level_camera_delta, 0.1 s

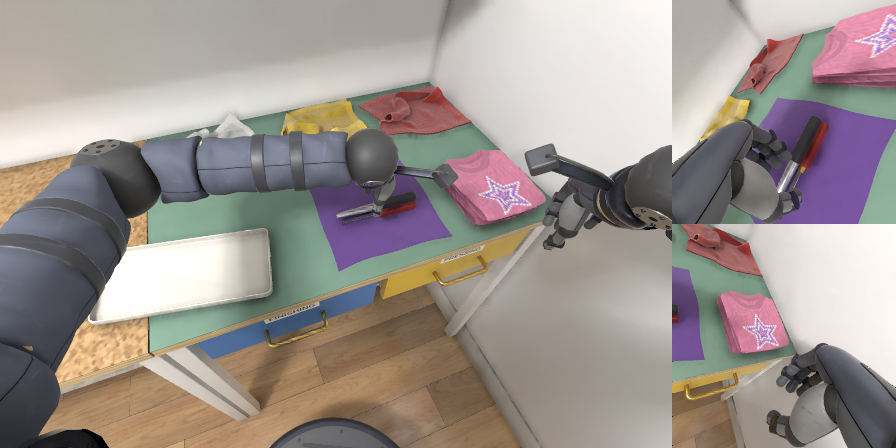R 322 387 289, 0 100 0, 46 0 89, 30, tips 15 25 124, 21 70 125, 4 70 125, -12 72 122, -28 74 109. L 84 472 424, 0 100 0, -25 0 -97, 34, tips 15 -23 124, 21 -72 126, 4 -71 125, -13 -72 122, -28 -74 110. Base. Head 5 52. Camera 1346, 0 79 62, 100 0 0

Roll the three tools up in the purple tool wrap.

R491510509500510500504t500498501i500502500m500501500r500500500l500500500 L488500483500516500501t500500500i500500500m500500500r500500500l500500500 B500500500
